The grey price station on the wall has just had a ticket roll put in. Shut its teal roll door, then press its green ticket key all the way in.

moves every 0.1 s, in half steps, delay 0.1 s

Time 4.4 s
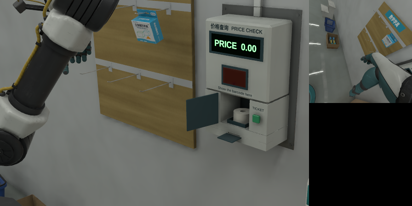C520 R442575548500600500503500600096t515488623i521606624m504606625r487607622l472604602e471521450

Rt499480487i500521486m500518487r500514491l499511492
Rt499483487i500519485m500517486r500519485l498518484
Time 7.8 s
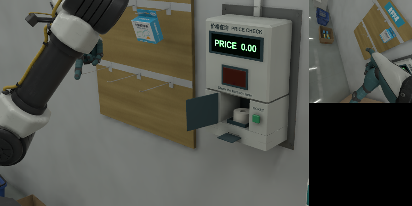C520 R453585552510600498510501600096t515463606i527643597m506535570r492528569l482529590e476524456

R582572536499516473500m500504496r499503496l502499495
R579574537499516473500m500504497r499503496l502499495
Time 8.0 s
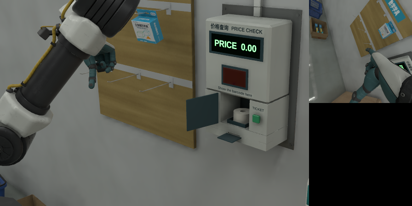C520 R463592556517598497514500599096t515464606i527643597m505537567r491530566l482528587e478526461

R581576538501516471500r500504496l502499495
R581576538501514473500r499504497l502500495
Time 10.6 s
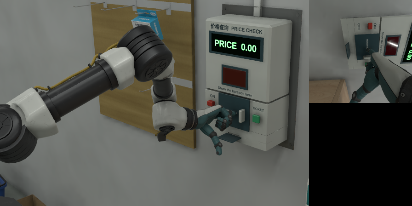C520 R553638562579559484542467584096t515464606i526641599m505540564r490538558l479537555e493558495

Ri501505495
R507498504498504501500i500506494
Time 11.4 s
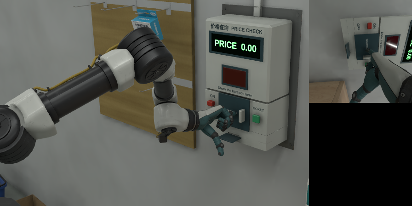C520 R553638561580558485541466585096t515463606i527643597m505540564r490538558l479538555e493559495

R473500437500522492500i501499500
R490496433501524490500i501497504
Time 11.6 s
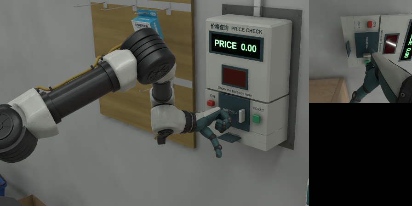C520 R552639558580557481544465583096t515464606i526647592m505540564r490538558l479538555e494559493

R514498438501522490500i501497505
R537498454501516490500
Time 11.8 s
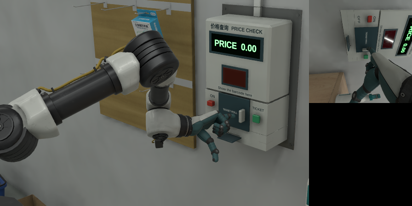C520 R550639551580554475549463579096t515463606i526646593m505540564r490538558l479538555e496560490

R554500475
R554498498499502496500i500499501
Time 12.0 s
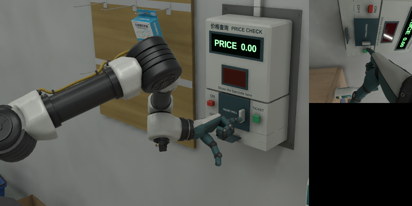C520 R554639546580552470553461576096t515464606i527645596m505540564r490538558l479538555e498563487

R542496513499498498500
R527494517499496498500
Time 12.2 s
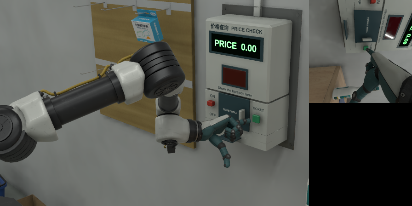C520 R560639545581551469553461575096t515464606i527644597m505540564r490538558l479538555e499565486

R516494517
R510496509500498500500
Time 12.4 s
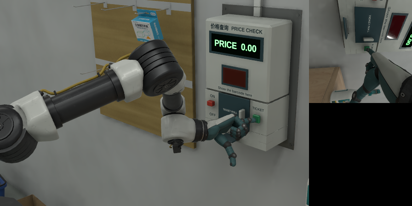C520 R563639547581550470552461576096t515463606i527643598m505540564r490538558l479538555e498564489

Ri502502497
Ri503505493
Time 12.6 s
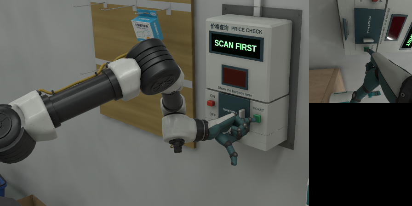C520 R563639548582549471550460577096t515464606i526641600m505540564r490538558l479538555e497564491

Ri503507490
Ri504509488
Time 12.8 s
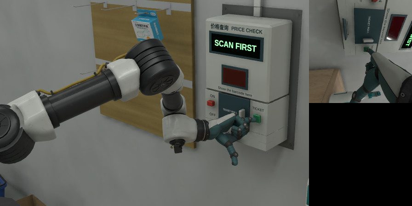C520 R563639548583549472550460577096t515463606i526641599m505540564r490538558l479538555e497564490

R499494502t500504505i497488511m500501518r500499521l501497516
R478494490498510501500t501500500i494482514m499525545r498524551l498517545
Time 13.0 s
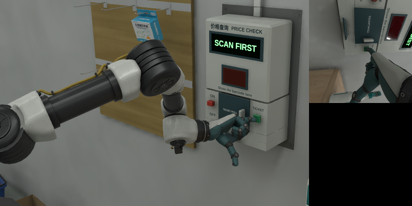C520 R564639547583549473550460577096t515464606i526642597m505540564r490538558l479538555e498565490

R451494475498518499500t500499499i493480514m499566548r496572552l493563545
R419490460501520498500t499498498i496490505m499581526r496588524l489589510
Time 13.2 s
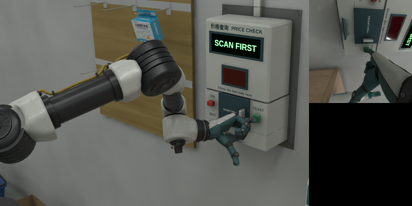C520 R563639547582549472550460576096t515465609i523633606m505542586r490537583l479535575e498564490

R401480453501518496500t500499499i500502498r500565498l490568485
R391474451501516498500i501507496m500528494r501527491l497530480
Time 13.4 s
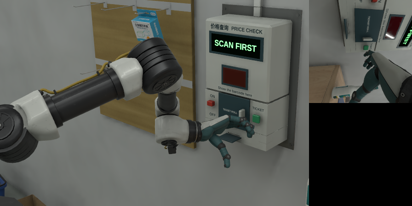C520 R556639544581549466555460573096t515464607i520623612m504598618r486599617l472594605e497563490

R396474456501512498500t500500499i501506496m500514494r501512494l500508491
R412476467500508500500m500508496
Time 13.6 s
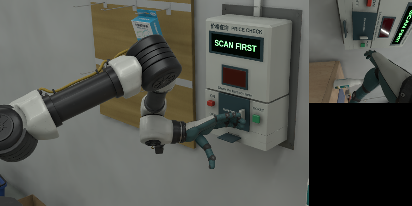C520 R546637539579548462558459570096t515463606i520627609m504622612r487624609l468622587e497561489

R434480477r500504497
R464486487
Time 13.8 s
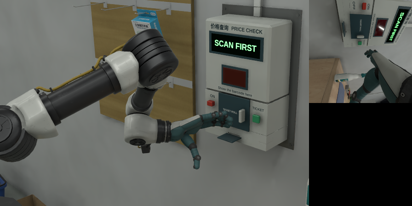C520 R537635535578548460560458568096t515464606i521629607m504629609r487630606l469624585e495558489

hold
R496496499500502500500
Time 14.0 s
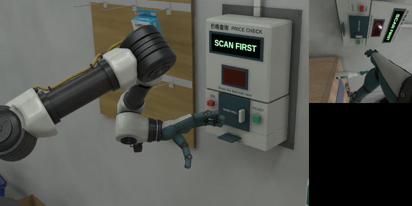C520 R532633534578548460561458568096t515464606i521629607m504630608r487631605l469623585e495556489

hold
hold
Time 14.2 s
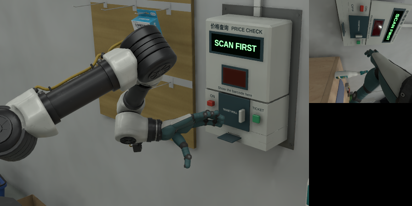C520 R532633534578548459561459568096t515464606i521629607m504630608r487631604l469623585e495556490

hold
R498498499
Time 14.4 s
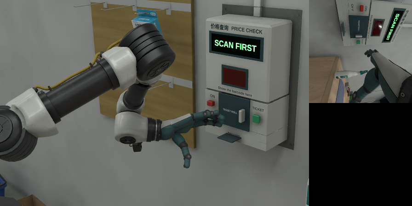C520 R532633534578548459561459567096t515464606i521629607m504630608r487631604l469623585e494556490

hold
hold
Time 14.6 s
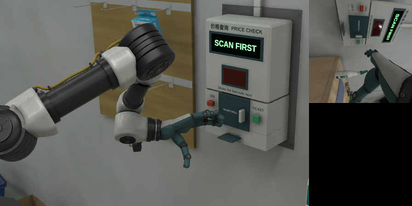C520 R532633534578548459561459567096t515464606i521629607m504630608r487631604l469623585e494556490

hold
hold
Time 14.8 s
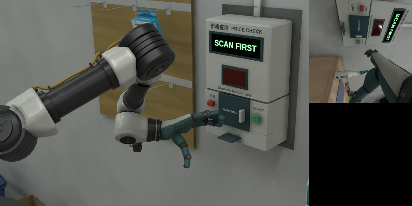C520 R532633534578548459561459567096t515464606i521629607m504630608r487631604l469623585e494556490

hold
hold
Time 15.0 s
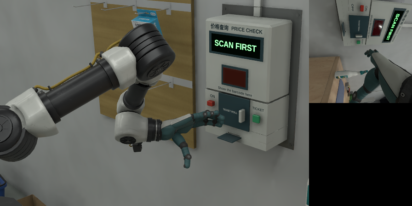C520 R532633534578548459561459567096t515464606i521629607m504630608r487631604l469623585e494556491

hold
hold
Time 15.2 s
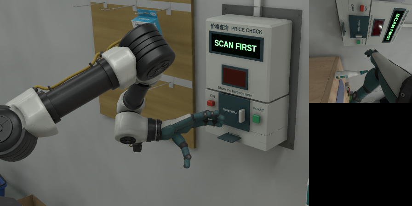C520 R532633534578548459561459567096t515464606i521629607m504630608r487631604l469623585e494556491

done
